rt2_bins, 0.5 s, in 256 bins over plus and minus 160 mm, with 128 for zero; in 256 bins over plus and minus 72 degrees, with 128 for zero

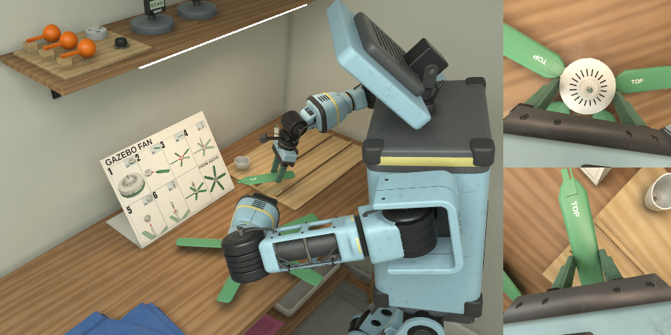R 438 -347 72, 23 10 -97, 54 -84 4, 44. L 414 -27 36, 18 -29 -94, -84 -53 0, 97. Base. Camera 81 1058 1098, 25 -79 -57, -95 -31 0

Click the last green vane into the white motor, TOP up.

0 145 152 125 126 124 164 176 128 128 127 128 128 124 52 128 128 128
